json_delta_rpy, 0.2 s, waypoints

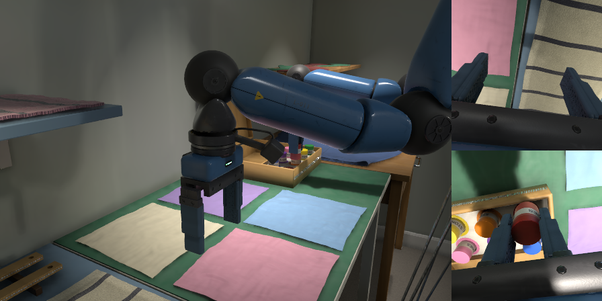R 519 -155 124, -1 0 -100, 0 100 0, 33. L 412 485 166, 0 0 -100, 0 100 0, 94. Base. Camera 146 886 426, 50 -82 -27, -85 -52 -1

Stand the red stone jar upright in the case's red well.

{"right": {"position": {"x": 18.1, "y": -2.9, "z": -12.3}, "rotation": {"roll": -0.1, "pitch": -0.3, "yaw": 0.0}, "grip": 0.32}, "left": {"position": {"x": -0.2, "y": 0.1, "z": 0.0}}, "base": {"forward": -0.1, "left": 0.0, "turn_left": 0.0}}
